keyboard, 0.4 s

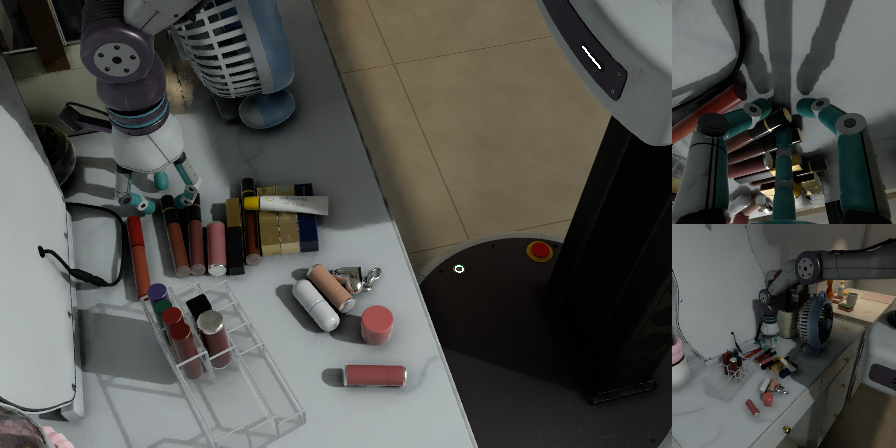R -199 705 568, 0 100 0, 73 0 68, 25, tips 0 -19 123, 17 10 123, -17 10 123. Camera 723, 0 80 60, 100 1 0

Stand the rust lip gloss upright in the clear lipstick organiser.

> a5 f5 s2 q4
